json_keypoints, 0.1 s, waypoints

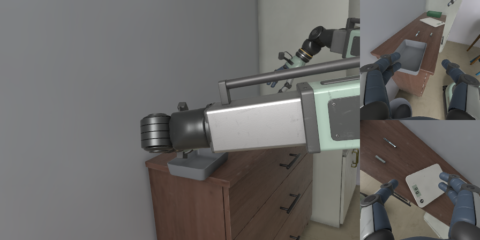R 499 -525 191, 66 1 -75, 39 -85 34, 85, tips 0 -55 146, 12 47 147, -12 47 147. L 604 24 128, 12 -92 -38, -99 -13 0, 86, tips 0 55 146, 12 -48 147, -12 -48 147. Camera 313 636 348, 47 -85 -22, -88 -46 -9
{"right": {"points": [419.8, -525.9, 281.6, 478.2, -480.3, 173.5, 519.5, -570.1, 209.1], "thumb": [0.0, -54.9, 145.8], "index": [11.5, 47.3, 146.7], "middle": [-11.5, 47.3, 146.7]}, "left": {"points": [590.1, 133.8, 173.4, 551.7, 17.0, 127.7, 656.6, 30.5, 127.6], "thumb": [0.0, 55.0, 146.0], "index": [11.5, -47.8, 146.8], "middle": [-11.5, -47.8, 146.8]}}

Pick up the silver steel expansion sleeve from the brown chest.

{"right": {"points": [459.0, -519.8, 269.1, 516.7, -484.6, 160.7, 557.2, -554.3, 195.1], "thumb": [0.0, -47.3, 145.8], "index": [11.5, 34.7, 134.9], "middle": [-11.5, 34.7, 134.9]}, "left": {"points": [581.6, 61.6, 182.9, 552.9, -44.3, 117.1, 640.6, -34.2, 122.1], "thumb": [0.0, 47.4, 145.5], "index": [11.5, -35.6, 135.0], "middle": [-11.5, -35.6, 135.0]}}
